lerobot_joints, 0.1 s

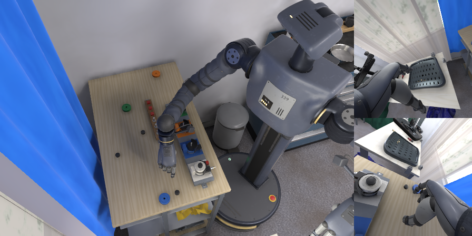R joints 16 31 -20 108 51 -77 -23, 486 -170 84, -1 0 -100, 62 79 -1, 47, tips 15 4 124, 15 89 125, 7 44 74, -10 40 66, -21 39 60. L joints 79 96 -47 134 90 -83 39, 380 360 399, 0 0 -100, -100 0 0, 96, tips 15 12 123, 21 -106 124, 4 -106 125, -13 -107 122, -28 -104 102. Torso joints 846. Base. Camera 809 235 1199, -38 -43 -82, -75 66 0
{"right_j1.pos": 16.2, "right_j2.pos": 31.1, "right_j3.pos": -19.8, "right_j4.pos": 108.5, "right_j5.pos": 51.5, "right_j6.pos": -76.9, "right_j7.pos": -22.7, "right_grip.pos": 49, "right_thumb_x.pos": 15.0, "right_thumb_y.pos": 4.3, "right_thumb_z.pos": 124.2, "right_index_x.pos": 15.1, "right_index_y.pos": 88.9, "right_index_z.pos": 125.4, "right_middle_x.pos": 6.6, "right_middle_y.pos": 43.8, "right_middle_z.pos": 73.9, "right_ring_x.pos": -9.7, "right_ring_y.pos": 40.5, "right_ring_z.pos": 66.0, "right_little_x.pos": -21.5, "right_little_y.pos": 39.1, "right_little_z.pos": 59.6, "left_j1.pos": 78.8, "left_j2.pos": 96.0, "left_j3.pos": -47.1, "left_j4.pos": 133.6, "left_j5.pos": 89.7, "left_j6.pos": -83.3, "left_j7.pos": 39.4, "left_grip.pos": 100, "left_thumb_x.pos": 15.1, "left_thumb_y.pos": 12.0, "left_thumb_z.pos": 123.1, "left_index_x.pos": 21.1, "left_index_y.pos": -105.7, "left_index_z.pos": 124.2, "left_middle_x.pos": 4.0, "left_middle_y.pos": -106.2, "left_middle_z.pos": 125.3, "left_ring_x.pos": -12.5, "left_ring_y.pos": -106.9, "left_ring_z.pos": 121.5, "left_little_x.pos": -28.1, "left_little_y.pos": -104.4, "left_little_z.pos": 102.2, "t1.pos": 845.6, "forward.pos": 0.0, "left.pos": 0.0, "turn_left.pos": 0.0}

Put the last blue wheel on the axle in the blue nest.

{"right_j1.pos": 23.1, "right_j2.pos": 24.9, "right_j3.pos": -24.0, "right_j4.pos": 99.7, "right_j5.pos": 46.0, "right_j6.pos": -75.6, "right_j7.pos": -20.7, "right_grip.pos": 49, "right_thumb_x.pos": 15.0, "right_thumb_y.pos": 5.0, "right_thumb_z.pos": 124.3, "right_index_x.pos": 15.2, "right_index_y.pos": 88.8, "right_index_z.pos": 125.4, "right_middle_x.pos": 6.6, "right_middle_y.pos": 43.5, "right_middle_z.pos": 73.2, "right_ring_x.pos": -9.8, "right_ring_y.pos": 40.2, "right_ring_z.pos": 65.8, "right_little_x.pos": -20.8, "right_little_y.pos": 39.5, "right_little_z.pos": 59.1, "left_j1.pos": 78.8, "left_j2.pos": 96.0, "left_j3.pos": -47.1, "left_j4.pos": 133.5, "left_j5.pos": 89.8, "left_j6.pos": -83.3, "left_j7.pos": 39.4, "left_grip.pos": 100, "left_thumb_x.pos": 15.1, "left_thumb_y.pos": 12.0, "left_thumb_z.pos": 123.1, "left_index_x.pos": 21.1, "left_index_y.pos": -105.7, "left_index_z.pos": 124.2, "left_middle_x.pos": 4.0, "left_middle_y.pos": -106.2, "left_middle_z.pos": 125.3, "left_ring_x.pos": -12.5, "left_ring_y.pos": -106.9, "left_ring_z.pos": 121.5, "left_little_x.pos": -28.1, "left_little_y.pos": -104.4, "left_little_z.pos": 102.2, "t1.pos": 845.6, "forward.pos": 0.0, "left.pos": 0.0, "turn_left.pos": 0.0}
